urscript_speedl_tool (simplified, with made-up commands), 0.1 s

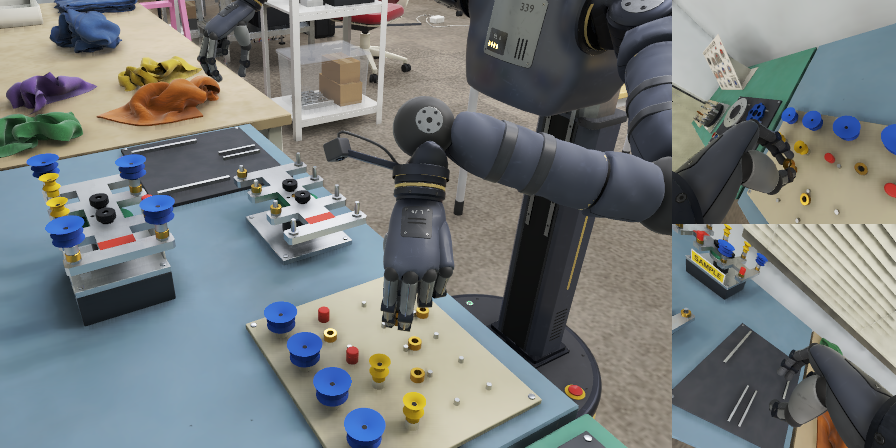R -213 365 1188, 1 100 0, -87 0 -49, 37, tips 15 21 124, 24 72 125, 6 73 125, -10 40 66, -21 39 59. L 78 460 553, 0 100 0, 12 0 99, 10, tips 15 -33 125, 24 -58 125, 6 -58 126, -10 -42 56, -22 -41 51. Base. Camera 547, 0 52 85, 100 -1 0

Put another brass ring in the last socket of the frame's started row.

right: speedl(in_tool([0.000, 0.000, 0.000, 0.00, 0.00, 0.00]), a=5)
right: rq_move(157)
right: set_thumb([0.000, 0.000, 0.000])
right: set_index([0.000, 0.000, 0.000])
right: set_middle([0.000, 0.000, 0.000])
right: set_ring([0.000, 0.000, 0.000])
right: set_little([0.000, 0.000, 0.000])
left: speedl(in_tool([0.161, 0.151, -0.040, -0.02, 0.00, 0.95]), a=5)
left: rq_move(255)
left: set_thumb([0.000, 0.000, 0.000])
left: set_index([0.000, 0.000, 0.000])
left: set_middle([0.000, 0.000, 0.000])
left: set_ring([0.000, 0.000, 0.000])
left: set_little([0.000, 0.000, 0.000])
set_base([0.000, 0.000, 0.00])
